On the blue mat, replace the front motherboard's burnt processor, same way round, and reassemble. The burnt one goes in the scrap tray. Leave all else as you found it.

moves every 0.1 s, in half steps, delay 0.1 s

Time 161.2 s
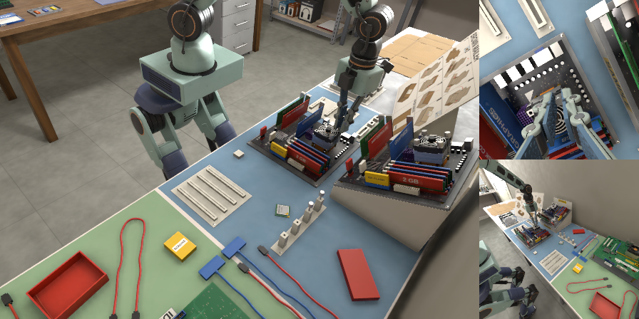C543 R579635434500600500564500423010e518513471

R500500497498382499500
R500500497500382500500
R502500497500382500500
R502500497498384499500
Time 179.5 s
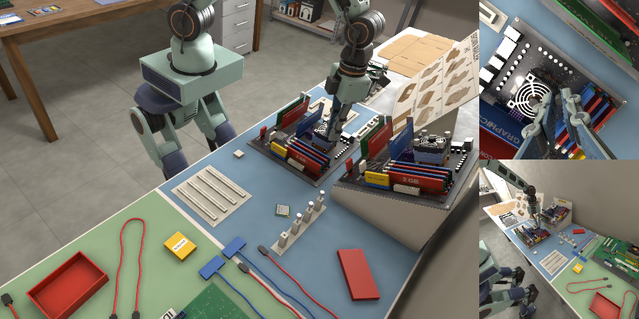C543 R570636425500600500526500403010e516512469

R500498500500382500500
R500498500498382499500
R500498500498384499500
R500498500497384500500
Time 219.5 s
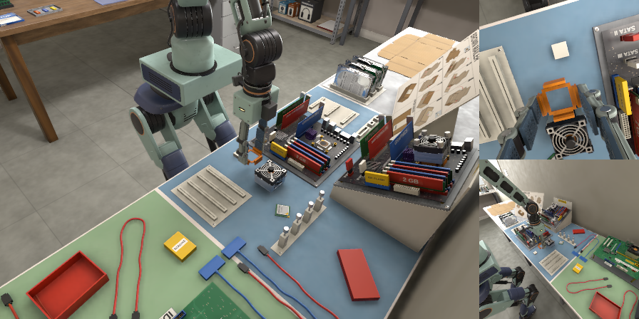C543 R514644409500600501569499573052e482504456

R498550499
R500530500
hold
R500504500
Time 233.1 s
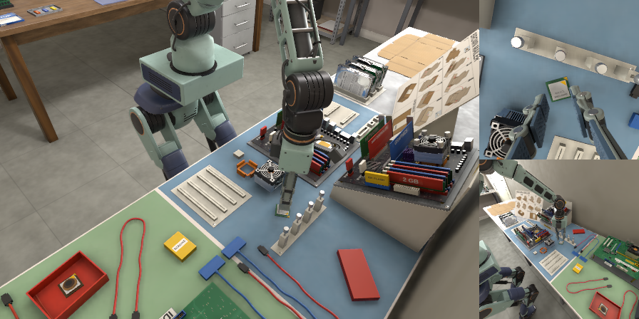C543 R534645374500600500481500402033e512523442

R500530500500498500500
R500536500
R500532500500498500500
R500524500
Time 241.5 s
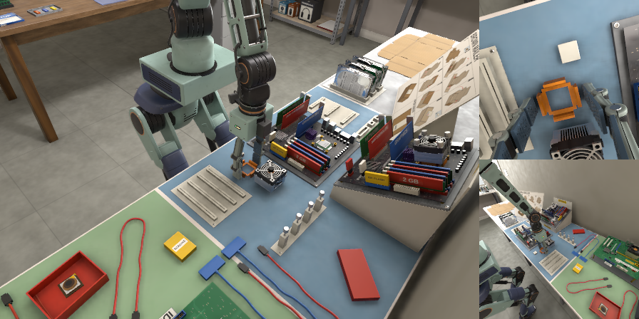C543 R512653408500600500568500573067e486508448

R500500500500500500460
R500500500500500500460
R500500500500500500490
R500500500500500500490
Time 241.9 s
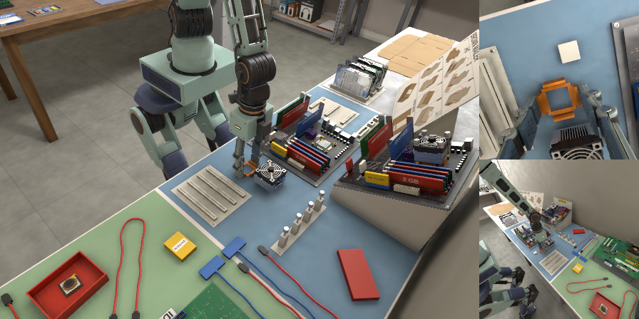C543 R512653408500600500568500573053e486508448

R500500500500500500490
hold
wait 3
R500484500
R500464500
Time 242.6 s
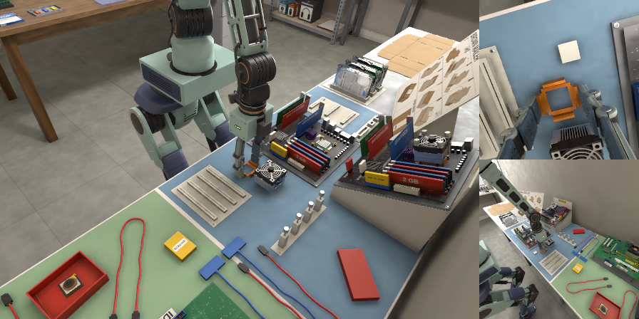C543 R512653408500600500568500573052e486508448

R503440502
R511424506
R531418516
R553424526
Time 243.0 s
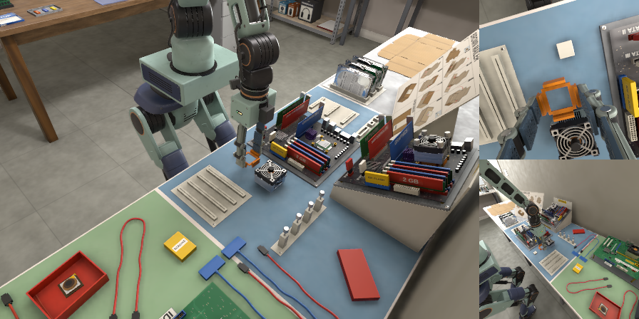C543 R513641409500600500568500573052e483503457

R574440532
R585458537
R592476541
R594488542
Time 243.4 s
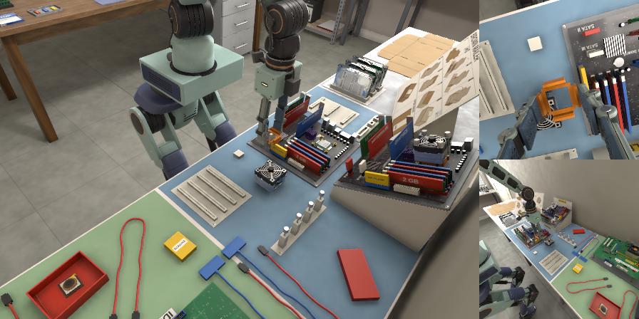C543 R528628415500600500568500573052e483501466

R597498541
R596502543
R594510542
R591520539
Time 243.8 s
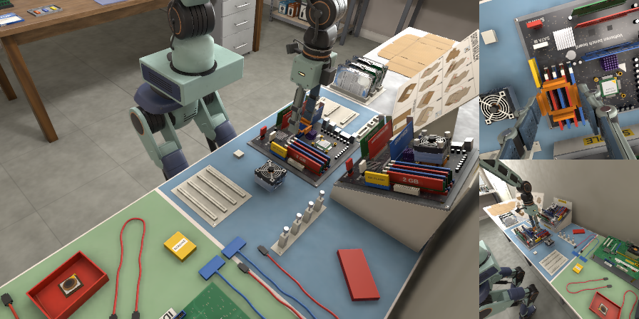C543 R549626424499600500568501573052e491503465

R582540535
R570558531
R545570520
R521572509
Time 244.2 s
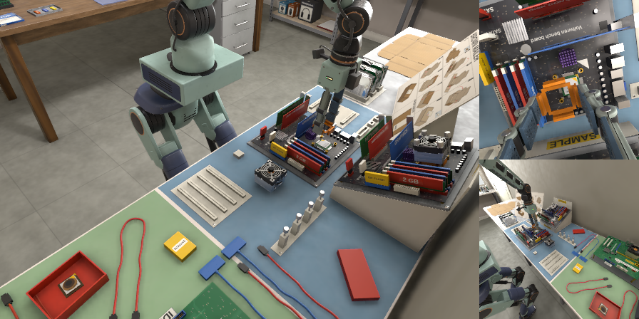C543 R567634432499600500568501573052e504509460

R504554501
R500534500
R498516499
hold
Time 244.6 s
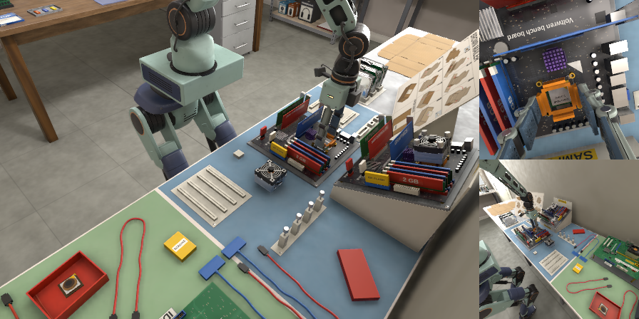C543 R570647433500600500568500573052e511514456

hold
hold
R500502503500502500500
R500504503
R500508503
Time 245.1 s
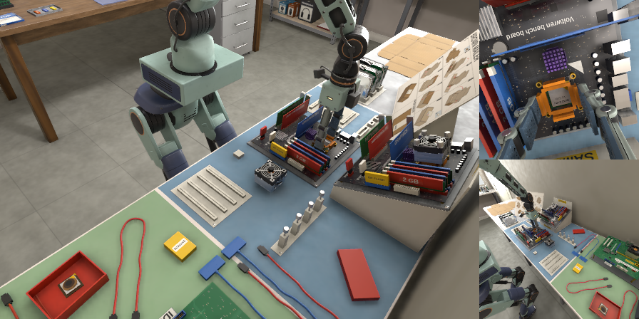C543 R570647433500600500569500573052e512514456

R500510500
R500510500
R500506500
R500504500
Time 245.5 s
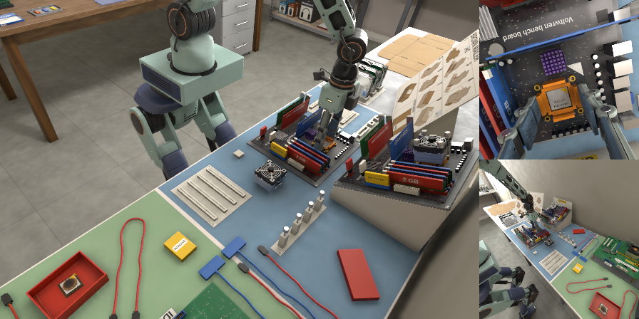C543 R570649434500600500569500573052e513515456

R500504500
hold
hold
R499508502
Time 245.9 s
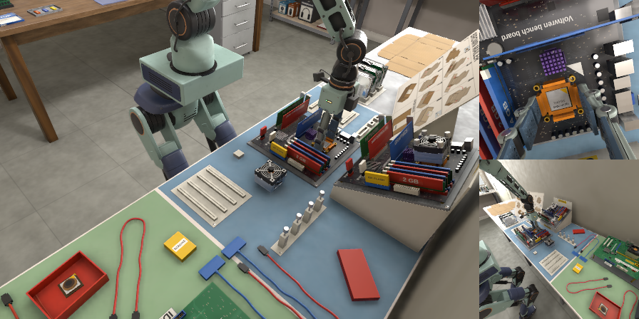C543 R570650434500600500569500573052e513515455

R499514502
R499520502
R499526502
R499530502
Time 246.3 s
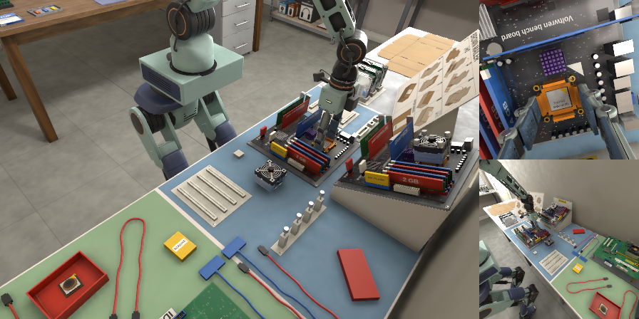C543 R570650434500600500569500573052e513516455

R499532502
hold
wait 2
R499522502
R499510502
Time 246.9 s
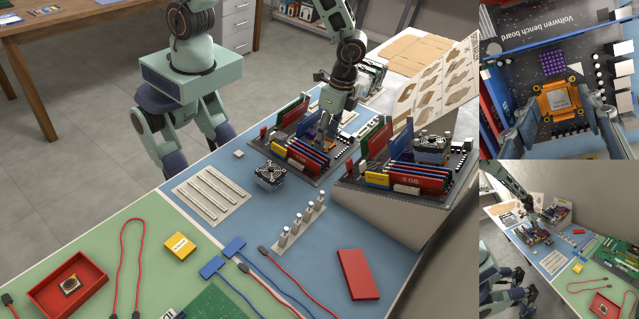C543 R570650434500600499569500573052e514516455

R499504502
R499498502
R499496502
hold
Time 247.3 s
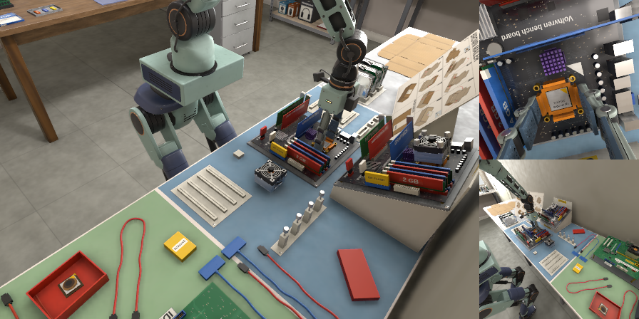C543 R570650434500600500569500573052e513515456

hold
R499496502502500501513
hold
hold
hold
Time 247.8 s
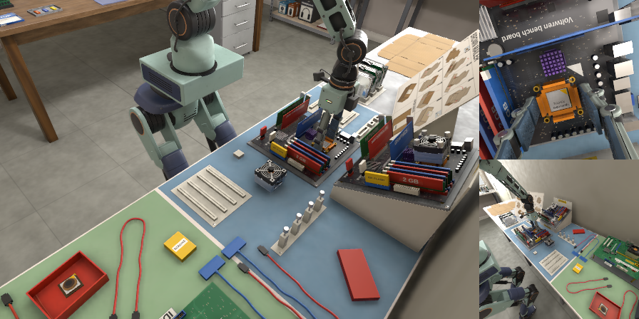C543 R570650434500600500569500573064e513515455

R501500498
hold
R500490500
R500472500
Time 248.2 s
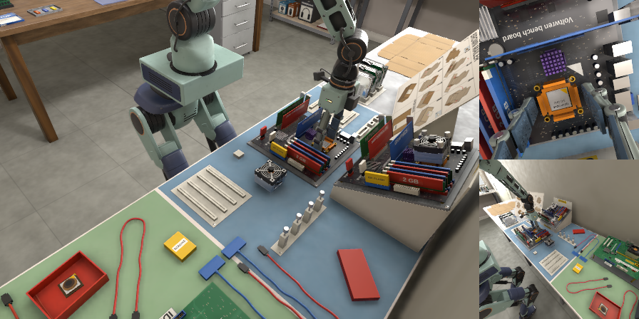C543 R570649434500600500569500573065e513515455

R494452495498500499509
R484436488
R468438473
R447456454
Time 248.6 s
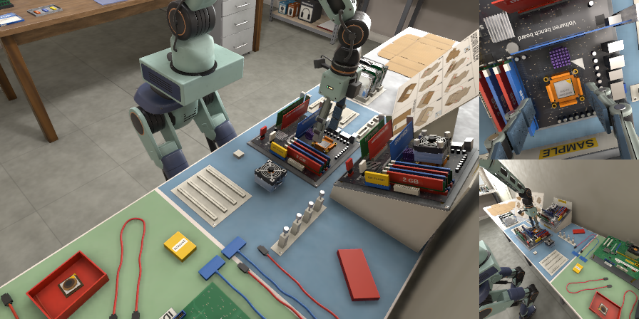C543 R567638432501600499569500573074e507511459

R432476440
R426490436502500501500
R424498434
R423502433
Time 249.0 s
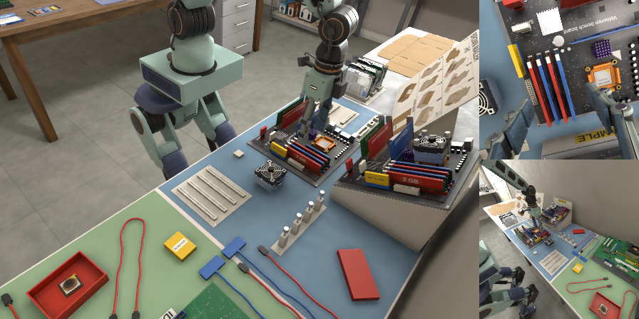C543 R553633419500600500569500573074e497507458

R422502435e465498480
R423500436
R427502437
R437508444
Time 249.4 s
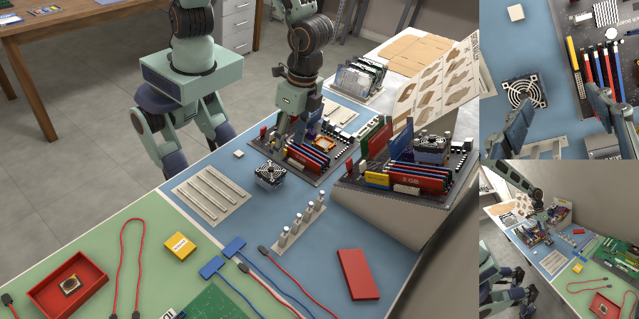C543 R536633405500600500569499573074e490506454

R453516459
R474524478
R492522491
R498510499
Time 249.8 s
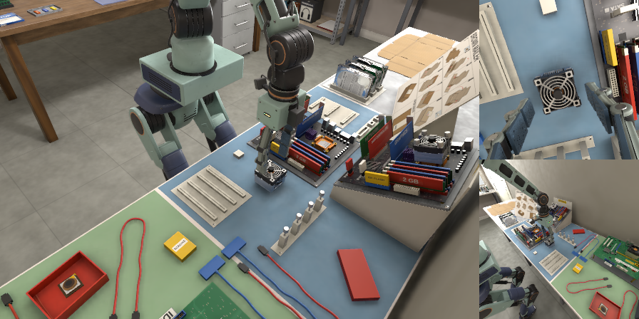C543 R527637397500600501569499573074e487508450

hold
hold
hold
R500518500
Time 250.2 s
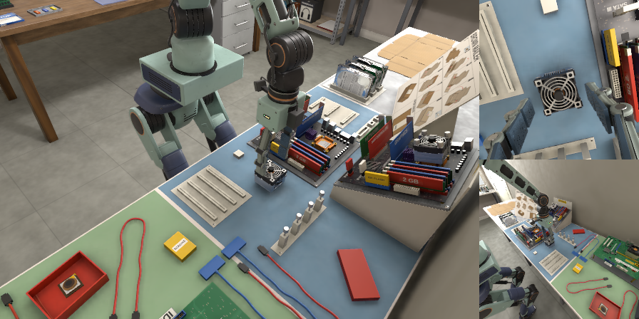C543 R527637397500600500569500573074e487508449

R500536497
R500548497
R500548500
R502538501
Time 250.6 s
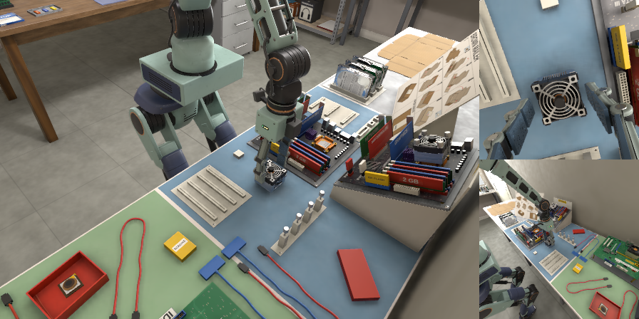C543 R527645397500600501569500573074e489511445

R500526500
R500512500
hold
R500500500
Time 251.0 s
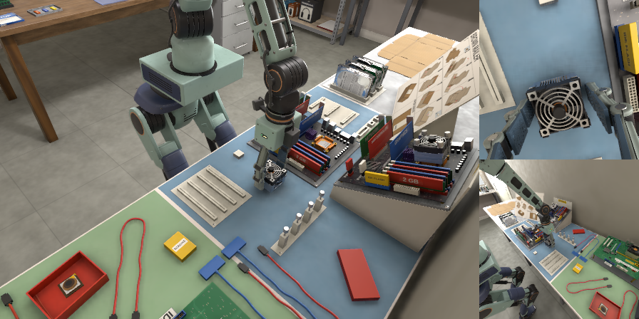C543 R527650397500600500569500573074e491513442

R500500500500500500460
R500500500500500500460
R500500500500500500460
R500500500500500500460
R500500500500500500460
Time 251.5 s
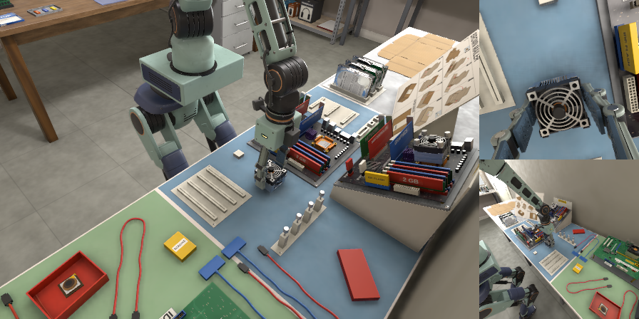C543 R527650397500600500569500573057e491513442

R500500500500500500490
R500500500500500500490
R500500500500500500490
hold
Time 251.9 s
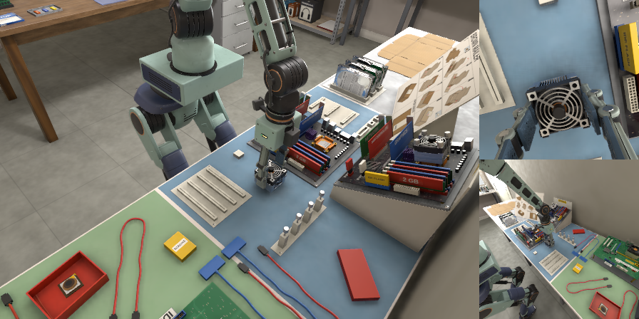C543 R527650397500600500569500573056e491513442

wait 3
R500484500
R500466500
R505444504
R514430511
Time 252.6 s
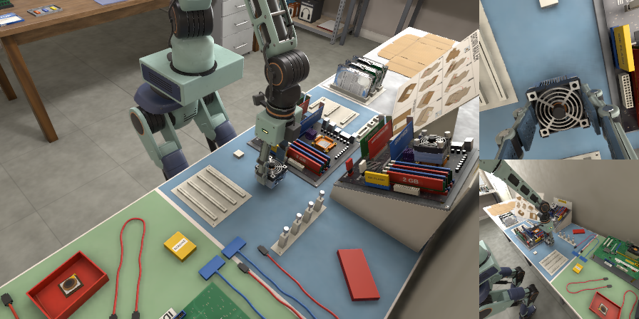C543 R527645397500600500569500573056e490512444

R535432530
R556444548
R569466561
R576484566
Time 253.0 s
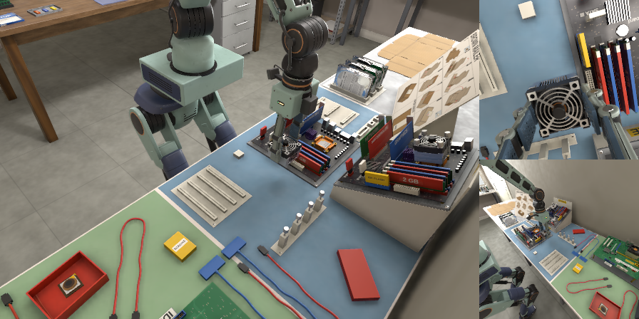C543 R536632405500600500569500573056e489506454

R579496568
R580500569
R579500568
R580500566
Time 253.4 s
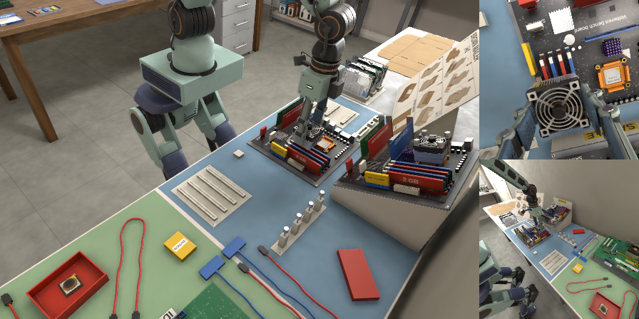C543 R551631418499600500569501573056e495506458

R574504562
R561508552
R540516536
R519522517
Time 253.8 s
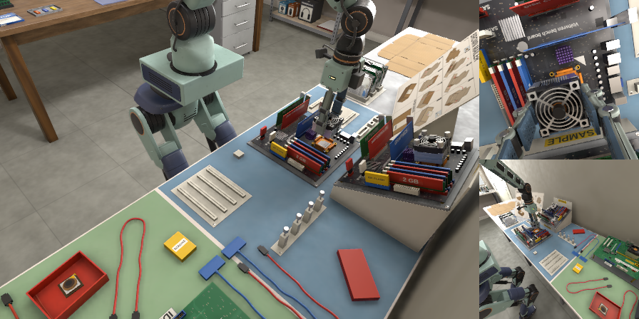C543 R568632432499600500569501573056e503508460

R506516505
hold
hold
hold
R501506498
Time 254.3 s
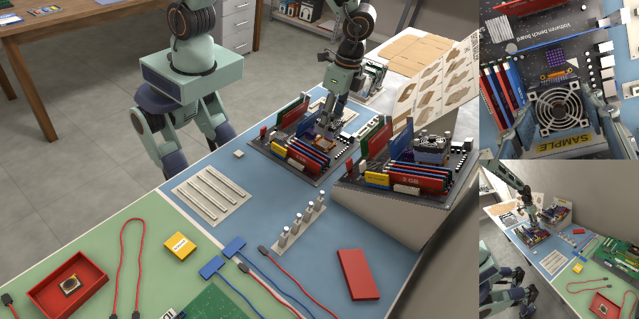C543 R570635434500600500569500573056e506510460

R503512500
R502514501
R500514500
R500514500
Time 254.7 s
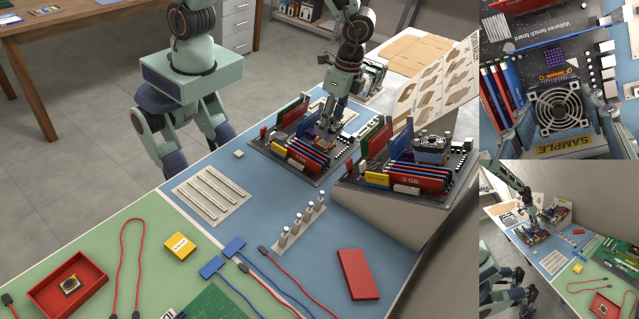C543 R570637434500600500569500573056e507511459

R502514501
R502514501
R500514500
R500512500
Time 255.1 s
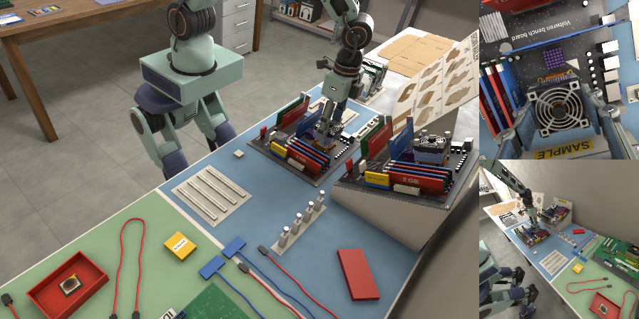C543 R570641434500600500569500573056e509512458

R500512500
R500514500e503506490
R500514500
hold
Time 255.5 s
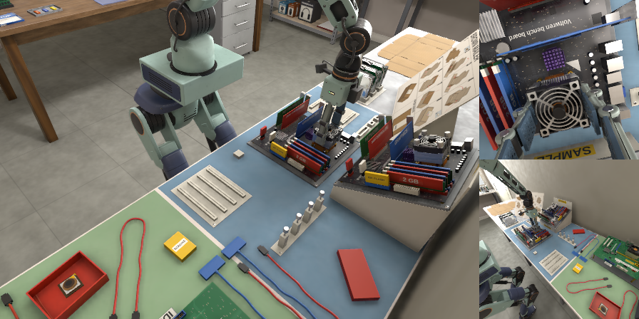C543 R570644434500600500569500573056e510513457

hold
R500500500500500500516
R500496500
R500480500
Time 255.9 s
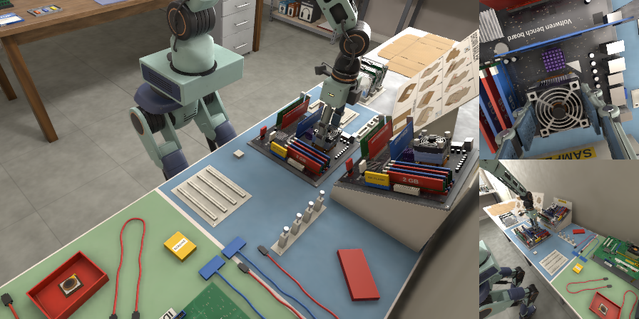C543 R570645434500600500569500573057e510514456

R500462500
R498440499
R496426492500498500460
R490428464500500500460
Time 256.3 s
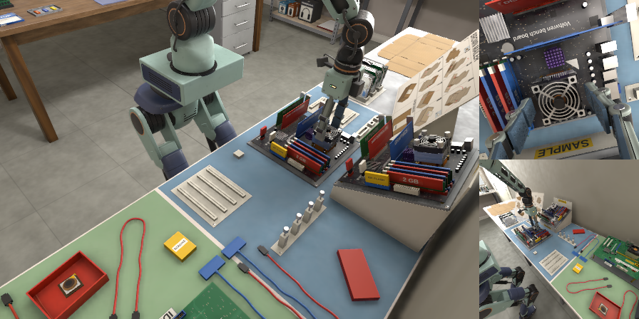C543 R570637433500600500569500573072e506510459

R483446434500500500460
R479470413502500501460
R476488406502500501472
R475498401
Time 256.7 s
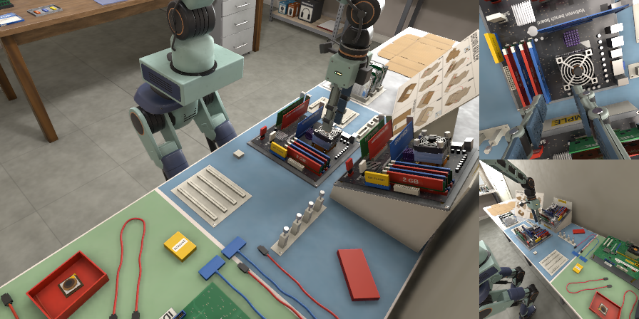C543 R567625421500600500568500573033e501508458

R475500401
R475502401
R475502401
R476504403
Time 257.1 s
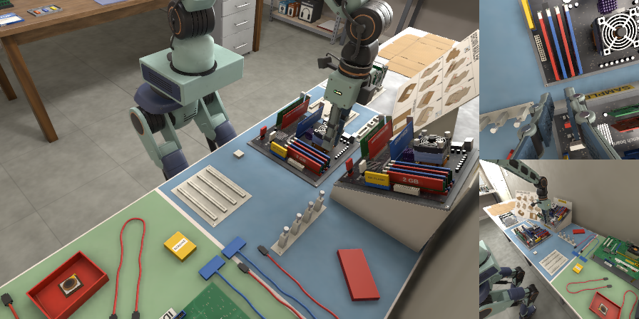C543 R561624400500600501568499573019e501513448

R476512406
R480528421
R487542442
R493542467
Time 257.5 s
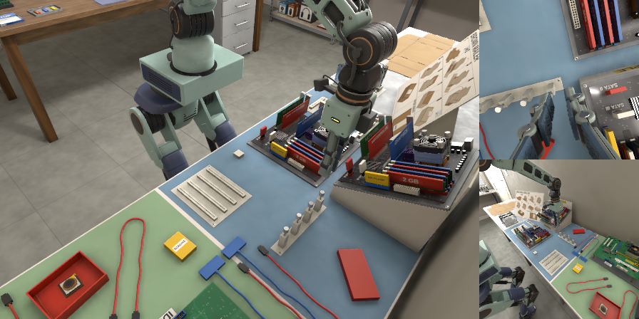C543 R556627380500600501568499573019e501520438

R497534488
R500518500
hold
hold
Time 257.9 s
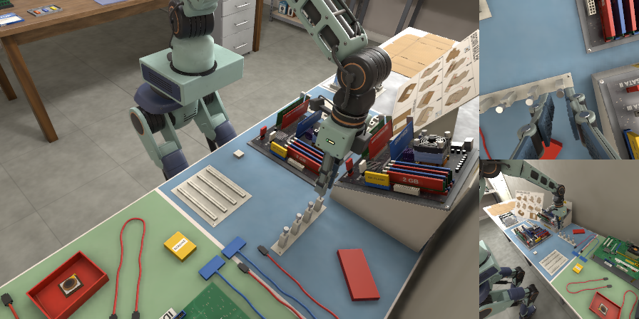C543 R555635375500600501568500573019e502524433

hold
R500512503
R499524504
R500526503
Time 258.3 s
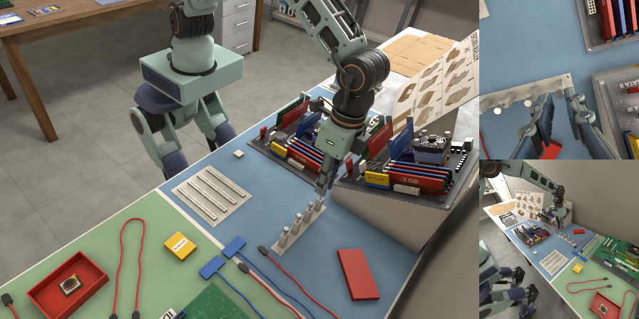C543 R555636376500600500568500573019e503524433

R500518500
R500510500
hold
hold
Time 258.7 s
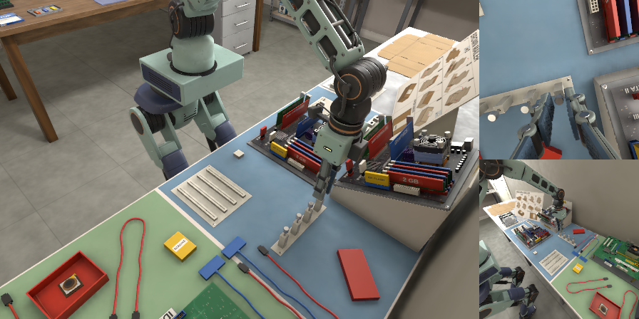C543 R555640376500600500568500573019e503526432

R499500502500500500481
hold
R500500500
hold
hold
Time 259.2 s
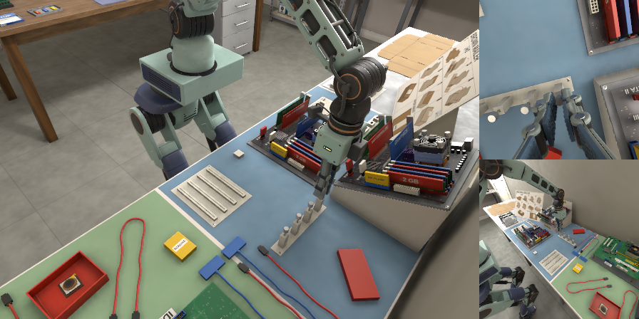C543 R555640376500600500568500573011e503526433

hold
hold
hold
R500484500
